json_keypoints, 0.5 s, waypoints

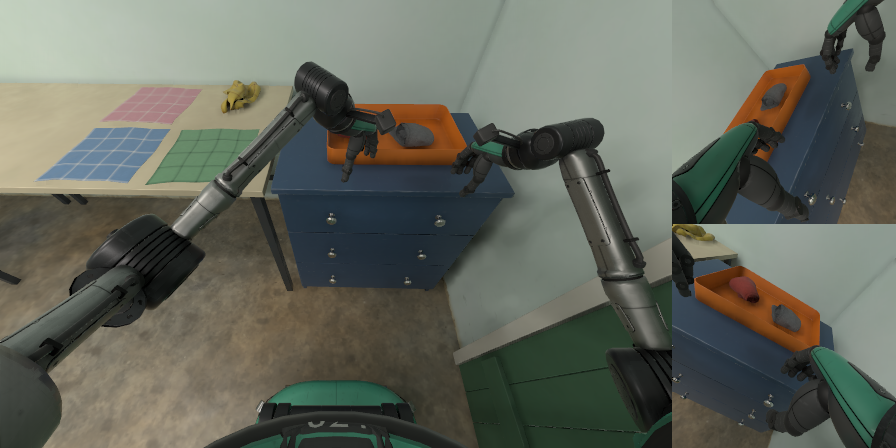R 565 -289 889, 4 17 -99, 100 -5 4, 57, tips 16 15 125, 21 86 126, 4 88 125, -13 90 122, -28 92 108. L 586 -51 923, 0 0 -100, -81 59 0, 92, tips 15 6 125, 21 -100 126, 4 -100 126, -13 -101 121, -28 -99 105. Base. Head 0 45. Camera 136 0 1285, 61 0 -79, 0 -100 0
{"right": {"points": [559.3, -309.2, 1007.6, 526.0, -287.4, 888.0, 603.3, -291.3, 890.8], "thumb": [15.5, 14.7, 124.7], "index": [20.7, 85.9, 125.9], "middle": [4.5, 88.3, 125.2], "ring": [-12.9, 89.7, 121.7], "little": [-27.6, 91.9, 108.3]}, "left": {"points": [586.2, -51.4, 1043.0, 540.7, -18.2, 923.3, 631.0, -83.8, 922.8], "thumb": [14.8, 6.4, 124.7], "index": [21.1, -100.4, 125.7], "middle": [3.8, -100.1, 125.7], "ring": [-12.5, -100.8, 121.5], "little": [-27.5, -99.3, 105.0]}, "base": [0.0, 0.0, 0.000], "head": [0.001, 0.786]}

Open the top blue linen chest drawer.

{"right": {"points": [544.1, -328.5, 976.2, 520.5, -277.7, 861.0, 600.1, -318.8, 861.4], "thumb": [14.5, 4.7, 124.7], "index": [20.7, 88.4, 125.8], "middle": [4.5, 89.3, 125.2], "ring": [-12.9, 89.5, 121.7], "little": [-27.6, 92.0, 107.9]}, "left": {"points": [586.3, -51.4, 1043.0, 540.8, -18.2, 923.3, 631.0, -83.7, 922.7], "thumb": [14.9, 6.3, 124.7], "index": [21.0, -100.4, 125.8], "middle": [3.8, -100.2, 125.7], "ring": [-12.5, -101.0, 121.4], "little": [-27.7, -100.6, 104.7]}}
